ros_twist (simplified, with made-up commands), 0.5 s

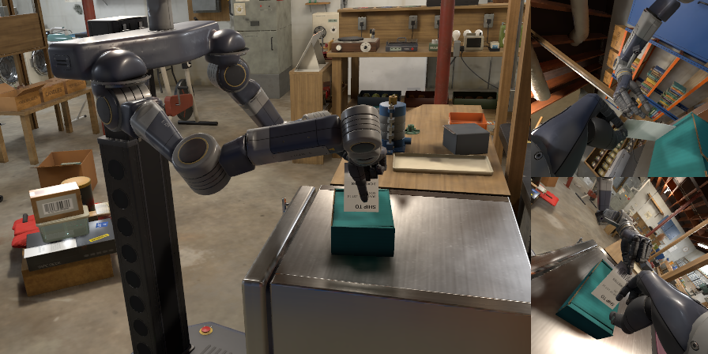R 591 -63 1001, 5 25 -97, -37 90 21, 12, tips 15 28 124, 15 65 126, 6 44 74, -10 40 66, -22 39 60. L 551 25 1027, 73 -37 -57, -30 58 -76, 0, tips 15 -39 124, 17 -50 125, 7 -45 65, -10 -42 58, -22 -41 53. Base. Camera 940 -1057 1438, -48 80 -36, 87 49 -5

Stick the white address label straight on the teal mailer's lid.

right_twist: {linear: {x: -0.009, y: 0.017, z: -0.021}, angular: {x: -0.10, y: -0.04, z: -0.02}}
right_gripper: {position: 0.013}
right_thumb: {thumb_x: 0.000, thumb_y: 0.000, thumb_z: 0.000}
right_index: {index_x: 0.000, index_y: 0.000, index_z: 0.000}
right_middle: {middle_x: 0.000, middle_y: 0.000, middle_z: 0.000}
right_ring: {ring_x: 0.000, ring_y: 0.000, ring_z: 0.000}
right_little: {little_x: 0.000, little_y: 0.000, little_z: 0.000}
left_twist: {linear: {x: -0.006, y: 0.023, z: -0.039}, angular: {x: 0.04, y: 0.00, z: -0.02}}
left_gripper: {position: 0.000}
left_thumb: {thumb_x: 0.000, thumb_y: 0.000, thumb_z: 0.000}
left_index: {index_x: 0.000, index_y: 0.000, index_z: 0.000}
left_middle: {middle_x: 0.000, middle_y: 0.000, middle_z: 0.000}
left_ring: {ring_x: 0.000, ring_y: 0.000, ring_z: 0.000}
left_little: {little_x: 0.000, little_y: 0.000, little_z: 0.000}
cmd_vel: {linear: {x: 0.000, y: 0.000}, angular: {z: 0.000}}
